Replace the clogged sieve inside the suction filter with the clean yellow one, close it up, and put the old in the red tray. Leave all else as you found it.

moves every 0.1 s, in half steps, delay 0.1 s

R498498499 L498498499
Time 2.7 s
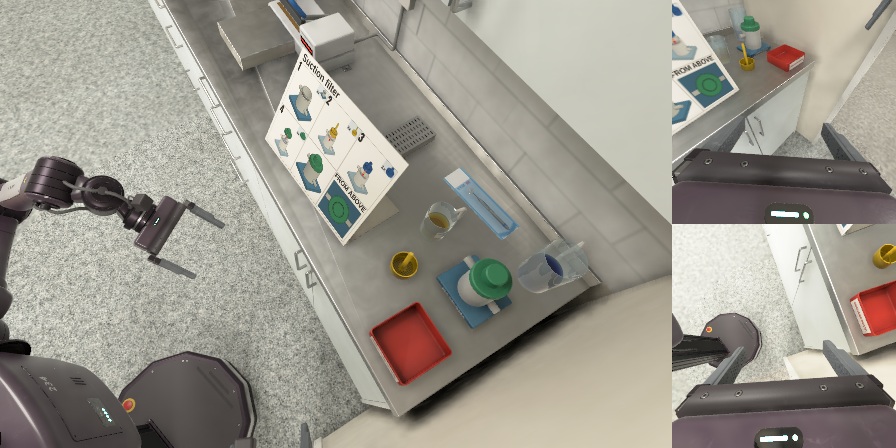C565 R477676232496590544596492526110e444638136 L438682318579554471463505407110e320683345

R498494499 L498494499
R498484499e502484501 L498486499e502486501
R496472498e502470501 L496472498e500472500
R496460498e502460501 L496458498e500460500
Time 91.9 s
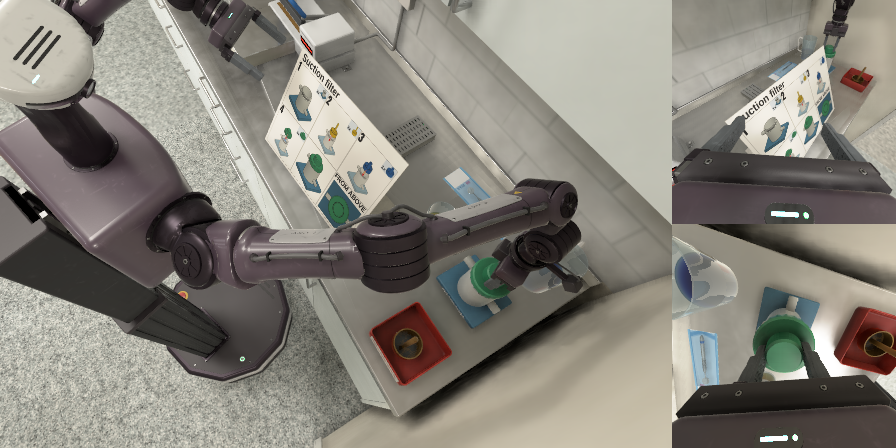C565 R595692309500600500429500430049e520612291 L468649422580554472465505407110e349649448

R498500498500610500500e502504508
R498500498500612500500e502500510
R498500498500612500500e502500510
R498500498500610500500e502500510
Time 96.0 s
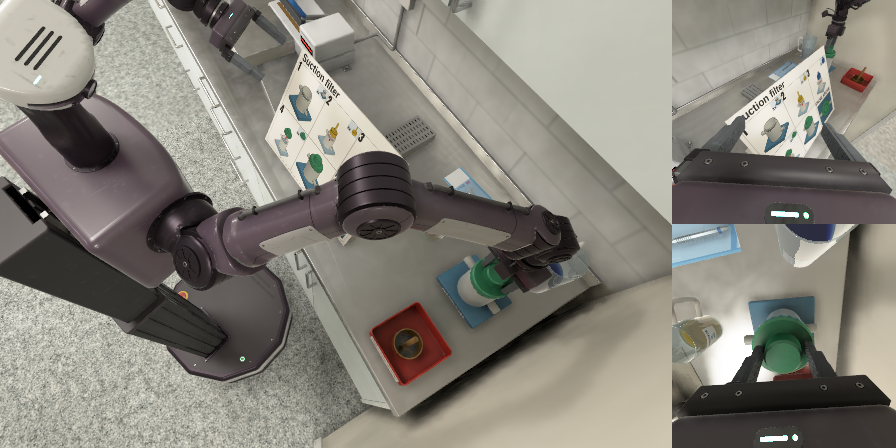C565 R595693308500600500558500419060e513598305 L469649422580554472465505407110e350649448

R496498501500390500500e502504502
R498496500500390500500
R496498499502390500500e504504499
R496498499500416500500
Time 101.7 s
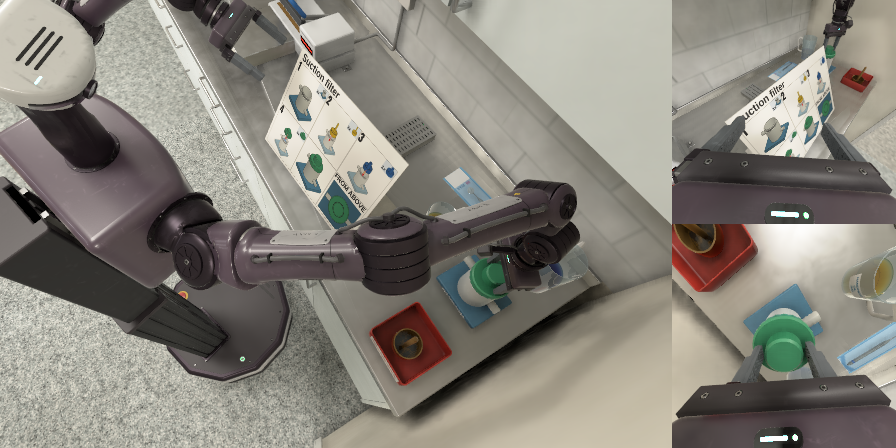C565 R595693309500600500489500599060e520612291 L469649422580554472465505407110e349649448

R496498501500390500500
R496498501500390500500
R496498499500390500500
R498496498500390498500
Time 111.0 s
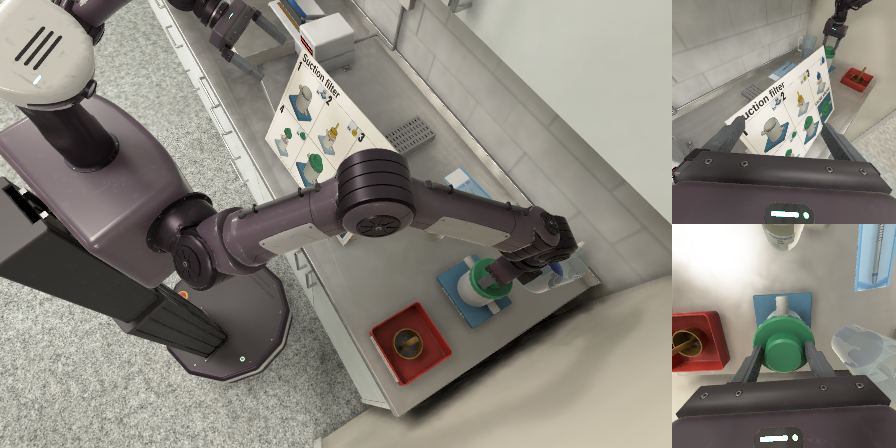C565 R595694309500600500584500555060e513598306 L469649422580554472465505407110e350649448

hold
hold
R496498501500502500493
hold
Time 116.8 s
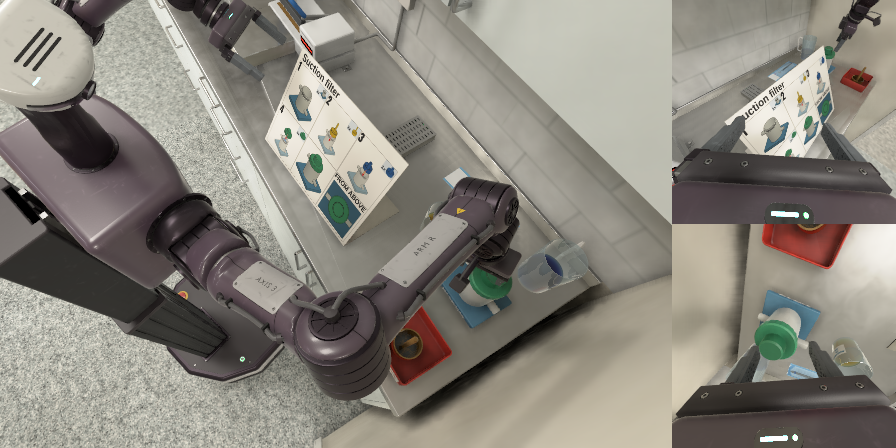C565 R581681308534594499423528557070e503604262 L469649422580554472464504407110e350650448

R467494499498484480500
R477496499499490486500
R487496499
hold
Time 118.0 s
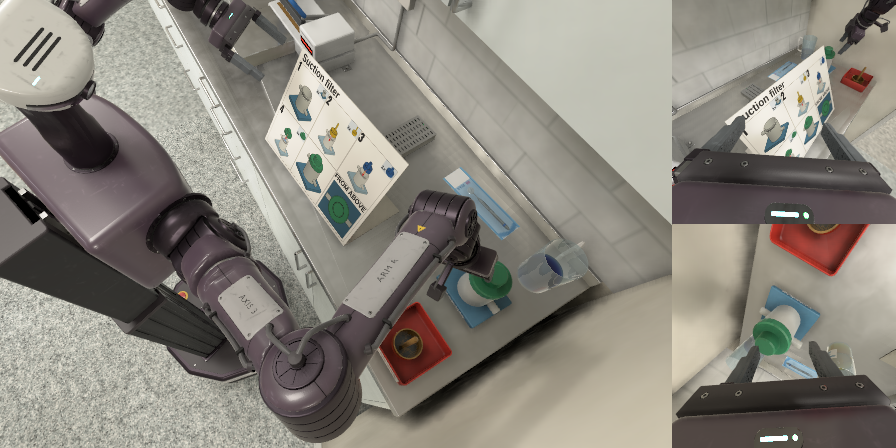C565 R575680308545589502422539548070e495605251 L468649422580554472465505407110e350650448

hold
hold
hold
hold
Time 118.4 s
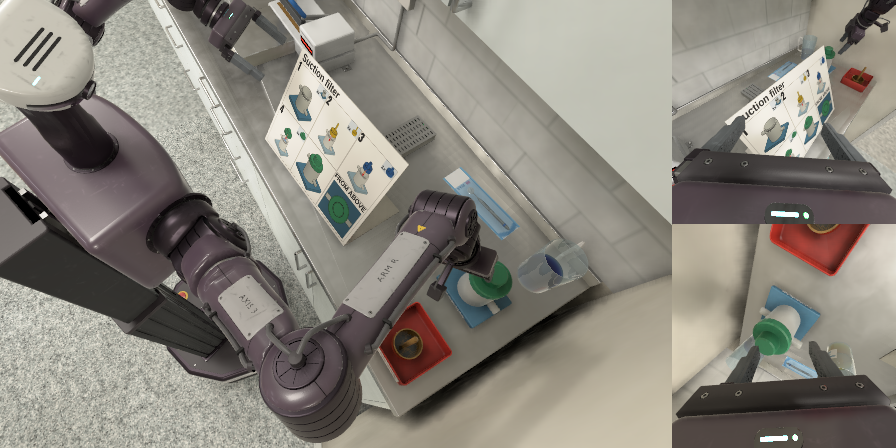C565 R575680308545589502422539548070e495605251 L468649422580554472465505407110e350650448

hold
hold
hold
hold
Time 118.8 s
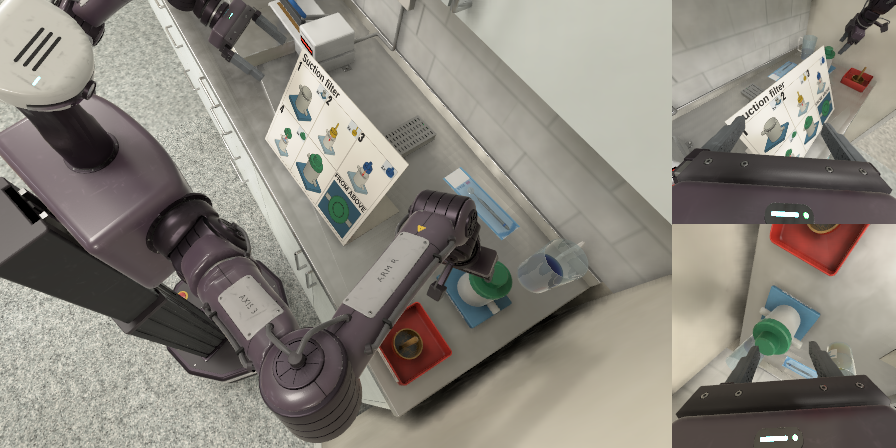C565 R575680308545589502422539548070e495605251 L468649422580554472465505407110e350650448

done
